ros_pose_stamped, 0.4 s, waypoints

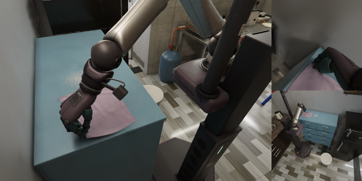R -52 629 1162, 0 0 -100, -25 97 0, 0, tips 16 41 125, 22 53 126, 4 47 125, -13 47 122, -28 49 109. Camera -372 610 1575, 68 -32 -66, -41 -91 2
pose: {position: {x: -0.0518, y: 0.6290, z: 1.1619}, orientation: {x: 0.126, y: -0.992, z: 0.000, w: 0.000}}
gripper: {position: 0.0000}
thumb: {thumb_x: 0.0156, thumb_y: 0.0407, thumb_z: 0.1252}
index: {index_x: 0.0219, index_y: 0.0532, index_z: 0.1264}
middle: {middle_x: 0.0041, middle_y: 0.0470, middle_z: 0.1253}
ring: {ring_x: -0.0127, ring_y: 0.0472, ring_z: 0.1218}
little: {little_x: -0.0279, little_y: 0.0491, little_z: 0.1094}

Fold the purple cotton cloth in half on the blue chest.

pose: {position: {x: -0.0551, y: 0.6343, z: 1.1442}, orientation: {x: 0.079, y: -0.997, z: 0.000, w: 0.000}}
thumb: {thumb_x: 0.0167, thumb_y: 0.0584, thumb_z: 0.1180}
index: {index_x: 0.0205, index_y: 0.0424, index_z: 0.1215}
middle: {middle_x: 0.0047, middle_y: 0.0432, middle_z: 0.1231}
little: {little_x: -0.0279, little_y: 0.0490, little_z: 0.1094}
